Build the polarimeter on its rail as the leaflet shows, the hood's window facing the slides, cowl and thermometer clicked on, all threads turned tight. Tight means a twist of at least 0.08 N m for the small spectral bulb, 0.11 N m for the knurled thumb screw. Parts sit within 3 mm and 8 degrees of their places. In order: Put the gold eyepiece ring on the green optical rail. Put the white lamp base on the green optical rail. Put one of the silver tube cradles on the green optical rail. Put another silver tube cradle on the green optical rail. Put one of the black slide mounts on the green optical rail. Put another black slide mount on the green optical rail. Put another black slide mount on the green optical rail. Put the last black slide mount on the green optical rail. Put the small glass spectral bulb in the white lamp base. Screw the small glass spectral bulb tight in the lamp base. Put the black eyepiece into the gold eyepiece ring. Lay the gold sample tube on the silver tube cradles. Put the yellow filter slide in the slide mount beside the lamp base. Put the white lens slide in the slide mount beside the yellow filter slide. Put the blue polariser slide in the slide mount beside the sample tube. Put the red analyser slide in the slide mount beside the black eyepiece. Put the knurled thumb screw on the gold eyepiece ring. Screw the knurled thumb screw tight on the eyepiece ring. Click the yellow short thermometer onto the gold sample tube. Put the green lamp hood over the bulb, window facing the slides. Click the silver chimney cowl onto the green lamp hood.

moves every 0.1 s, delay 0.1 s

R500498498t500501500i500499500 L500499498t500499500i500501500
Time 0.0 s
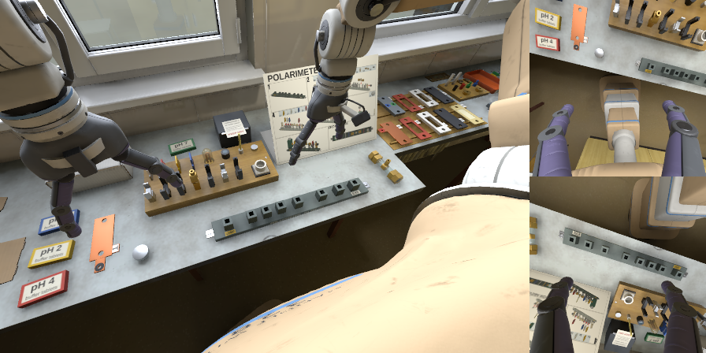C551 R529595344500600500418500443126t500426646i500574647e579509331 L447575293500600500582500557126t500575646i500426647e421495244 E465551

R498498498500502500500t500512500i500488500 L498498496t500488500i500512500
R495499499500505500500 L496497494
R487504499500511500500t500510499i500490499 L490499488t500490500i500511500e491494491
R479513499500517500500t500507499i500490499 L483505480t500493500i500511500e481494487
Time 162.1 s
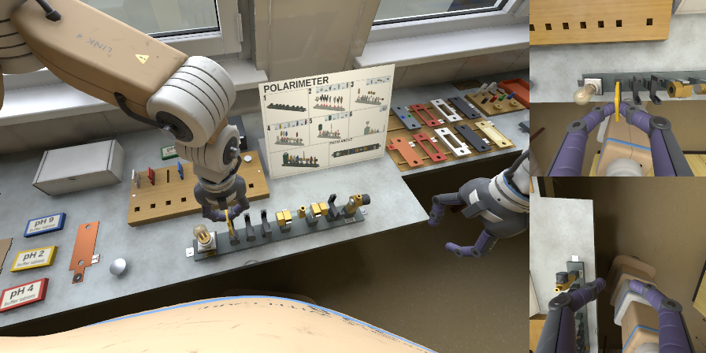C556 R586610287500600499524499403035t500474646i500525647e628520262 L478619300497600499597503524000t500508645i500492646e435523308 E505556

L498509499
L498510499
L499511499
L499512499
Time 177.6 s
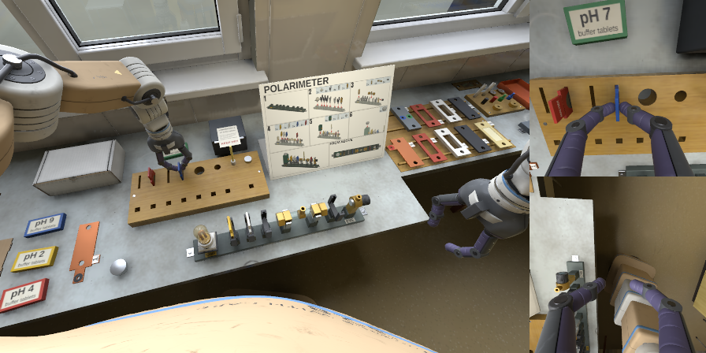C556 R586610287500600499524499403035t500474646i500525647e628520262 L431646354500600500597500524002t500509647i500490648e418547308 E505556

Lt500493496i500511494
L499498498t500488493i500518490
L499494498t500487493i500519490
L499487498
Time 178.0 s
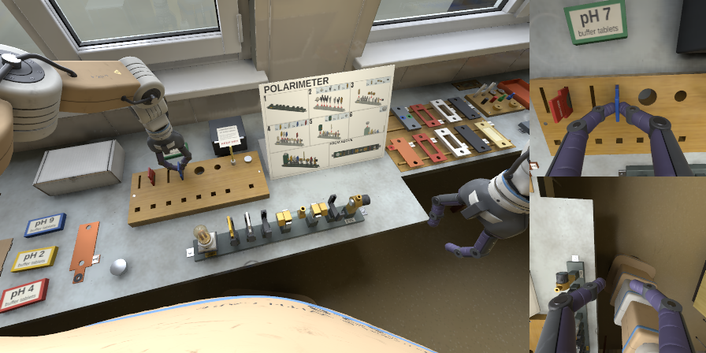C556 R586610287500600499524499403035t500474646i500525647e628521262 L431645354500600500597500524000t500508645i500492646e417546308 E505556

L499478498
L500471498
L501465496
L505461494
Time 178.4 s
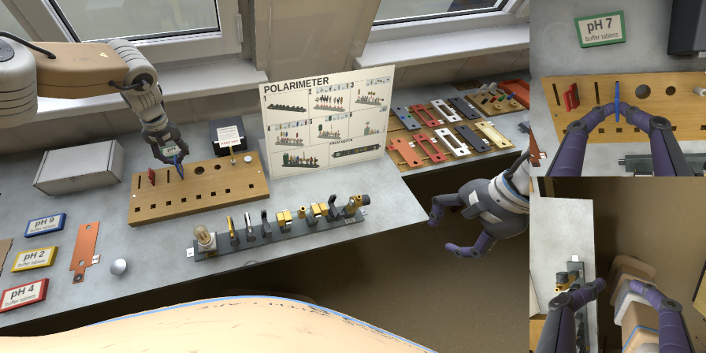C556 R586610287500600499524499403035t500474646i500525647e628521262 L431634354500600500597500524000t500507645i500492646e414538308 E505556

L515459487
L526460480
L534466473
L539472469
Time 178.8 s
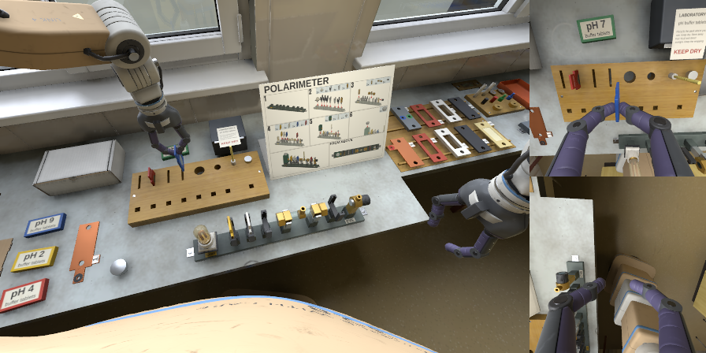C556 R586610287500600499524499403035t500474646i500525647e628521262 L443617346500600501597500524000t500507645i500492646e411527307 E505556

L541477468e514483500
L542478468e520481500
L543481467e523483500
L542483468e526482499
